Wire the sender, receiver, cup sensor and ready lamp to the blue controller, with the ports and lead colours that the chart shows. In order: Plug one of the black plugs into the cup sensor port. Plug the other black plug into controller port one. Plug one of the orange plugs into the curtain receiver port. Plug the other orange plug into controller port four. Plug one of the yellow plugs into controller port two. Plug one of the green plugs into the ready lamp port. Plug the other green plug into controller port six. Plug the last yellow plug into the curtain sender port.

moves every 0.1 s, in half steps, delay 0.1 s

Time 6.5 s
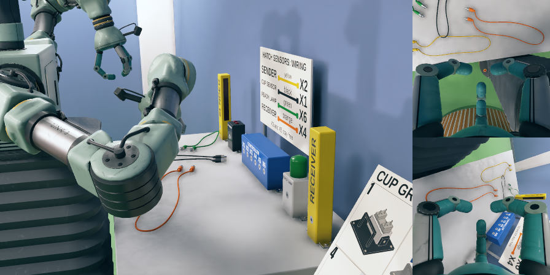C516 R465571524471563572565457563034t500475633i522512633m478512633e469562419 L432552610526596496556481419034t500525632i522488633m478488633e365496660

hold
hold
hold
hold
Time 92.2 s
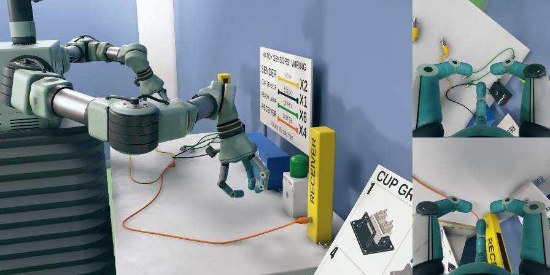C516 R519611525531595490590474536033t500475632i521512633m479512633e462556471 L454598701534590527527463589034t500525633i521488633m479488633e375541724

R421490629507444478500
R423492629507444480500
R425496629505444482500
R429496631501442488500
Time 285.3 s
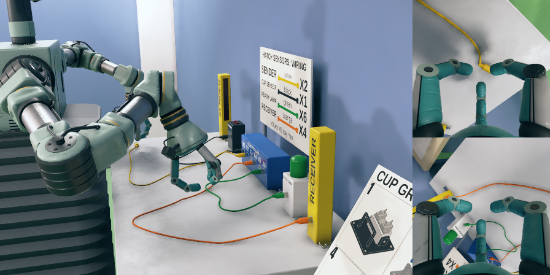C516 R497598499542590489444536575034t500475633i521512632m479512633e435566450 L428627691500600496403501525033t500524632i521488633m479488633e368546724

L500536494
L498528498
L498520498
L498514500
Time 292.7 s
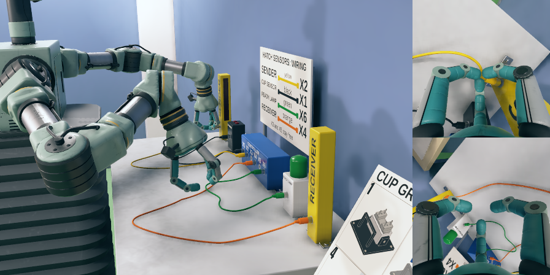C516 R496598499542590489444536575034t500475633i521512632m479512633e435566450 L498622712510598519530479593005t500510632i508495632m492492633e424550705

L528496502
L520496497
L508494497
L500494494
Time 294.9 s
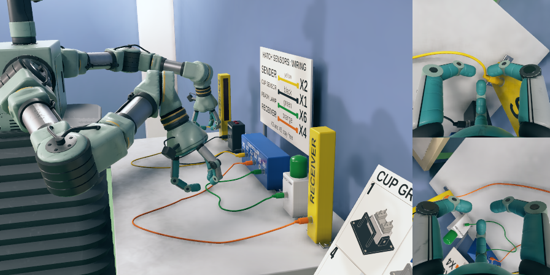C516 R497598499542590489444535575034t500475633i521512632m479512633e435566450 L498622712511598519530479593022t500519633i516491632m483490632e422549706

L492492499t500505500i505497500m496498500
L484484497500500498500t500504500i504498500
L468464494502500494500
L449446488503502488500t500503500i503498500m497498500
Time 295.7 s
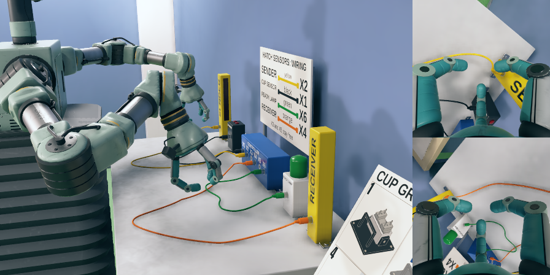C516 R497598499542590489444536575034t500475633i521512632m479512633e435566450 L483606709526594524527469591066t500539640i536479644m464479644e402541717

L397414477510502477500e388484532
L413428480507502482500t500506502e410486520
L439448486t500502500e441490512
L461468489
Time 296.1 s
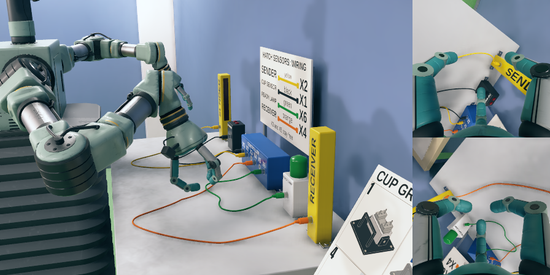C516 R497598499542590489444536575034t500475633i521512632m479512633e435566450 L468594706537588528524462589090t500553647i546474647m454474647e384538722

L480482495
hold
L496496500
hold
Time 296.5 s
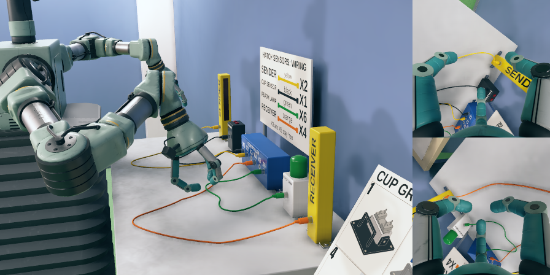C516 R497598499542590489444536575034t500475633i521512632m479512633e435566450 L466592705537588528524462589090t500553647i546474647m454474647e382538723

hold
hold
hold
hold
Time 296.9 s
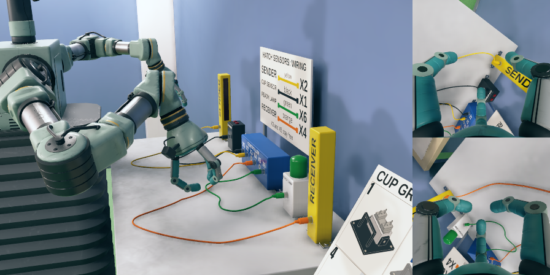C516 R497598499542590489444536575034t500475633i521512632m479512633e435566450 L466592705537589528524462589090t500553647i546474647m454474647e382538723

hold
hold
hold
hold
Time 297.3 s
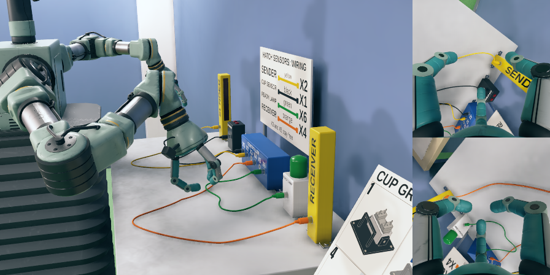C516 R497598499542590489444536575034t500475633i521512632m479512633e435566450 L466592705537589528524462589090t500553647i546474647m454474647e382538723

done
